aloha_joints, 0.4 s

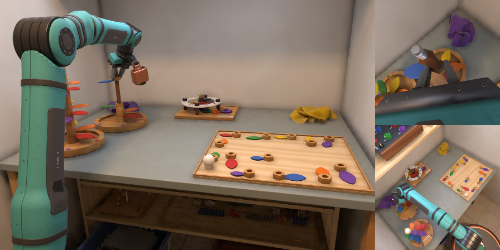R joints -1 13 82 33 67 115, 861 122 242, 32 50 -80, 85 -53 0, 32. Base. Camera -456 -512 456, 93 22 -31, 21 -98 -4
[-0.013, 0.224, 1.438, 0.577, 1.161, 1.998, 0.29, 0.000, 0.000, 0.000]

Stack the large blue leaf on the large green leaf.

[0.001, 0.231, 1.620, 0.704, 0.993, 1.823, 0.27, 0.000, 0.000, 0.000]
